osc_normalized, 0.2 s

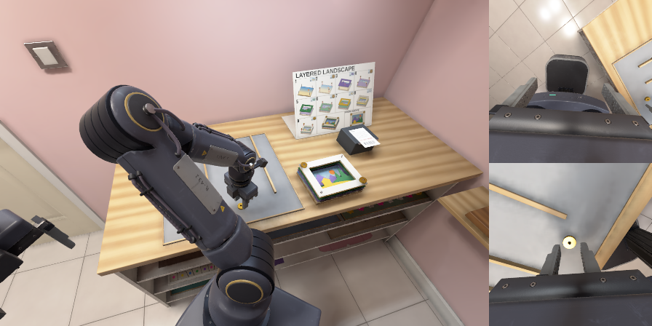R 189 -430 50, 0 0 -100, -93 38 0, 33. L 377 -12 292, 0 0 -100, 0 -100 0, 110. Base. Head -64 48. Camera 6 -73 691, 29 -61 -74, -90 -43 0

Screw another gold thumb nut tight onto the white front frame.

[0.000, 0.000, 0.000, 0.000, 0.000, 0.000, 0.40, 0.000, 0.000, 0.000, 0.000, 0.000, 0.000, -1.00, 0.000, 0.000, 0.000, 0.000, 0.000]
